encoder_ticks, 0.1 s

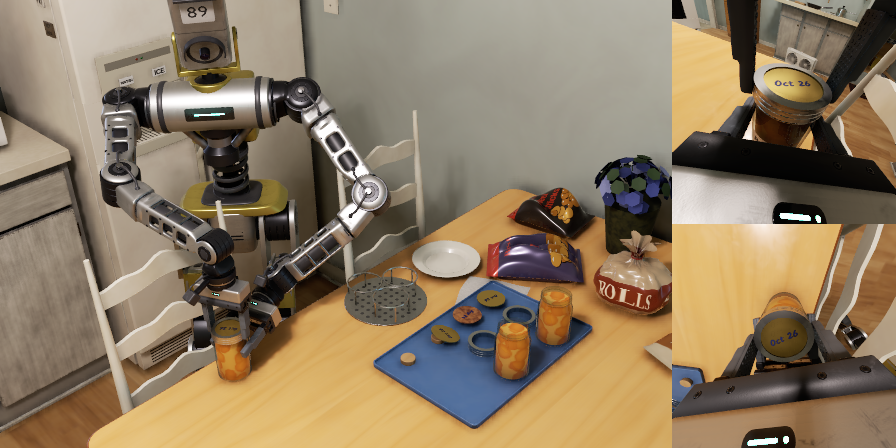R joints 78 -7 -99 49 -95 76 79, 506 57 122, 0 0 -100, -38 -93 -1, 75. L joints 47 35 -99 90 -55 -39 -60, 507 56 76, 83 -49 -26, -51 -86 0, 74. Torso joints 474. Base. Camera 1858 373 1148, -87 -4 -50, -2 100 -6
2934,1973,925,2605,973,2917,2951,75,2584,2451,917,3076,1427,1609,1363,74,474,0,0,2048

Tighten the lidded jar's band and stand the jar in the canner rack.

2946,1970,903,2604,998,2909,3257,70,2587,2454,917,3082,1434,1607,1356,66,472,0,0,2048
